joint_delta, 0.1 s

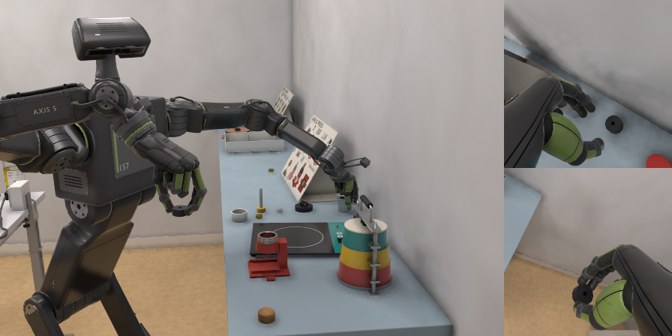R joints 136 66 -120 105 99 -62 17, 489 -299 350, 1 -1 -100, 94 35 1, 21, tips 15 27 124, 25 63 126, 6 64 126, -11 43 56, -22 42 51. L joints 79 71 -104 74 -131 74 -61, 451 644 66, 11 10 -99, 15 -99 -8, 37, tips 15 -21 124, 24 -73 125, 6 -74 126, -10 -40 66, -22 -39 59. Torso joints 459. Base. Camera 1086 -1016 664, -51 82 -26, 85 52 -3

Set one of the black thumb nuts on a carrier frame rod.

R500500500500500500500485t502520494i498490497m500491497r501499500l500500500 L495492500486502493498501t500500500r500500500l500500500 B500500500
